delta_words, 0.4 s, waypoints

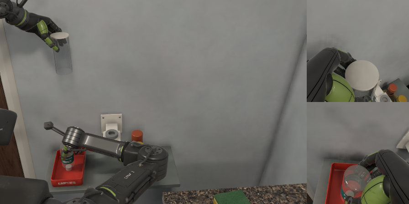R -305 831 948, -39 91 9, 23 0 97, 44, tips 16 15 125, 21 75 125, 4 74 125, -12 67 122, -27 69 109. L -297 386 978, 58 82 -4, -6 -1 -100, 51, tips 16 -13 124, 20 -79 125, 4 -78 125, -13 -71 122, -27 -72 109. Camera 926, 2 52 85, 100 -4 0

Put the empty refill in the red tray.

R right 2 down 1 tipaway 0 open 23t500490500i500512500m500514500r500520500l500519500 L right 0 close 14t502463490i500524495m500515495r500500500l500500500
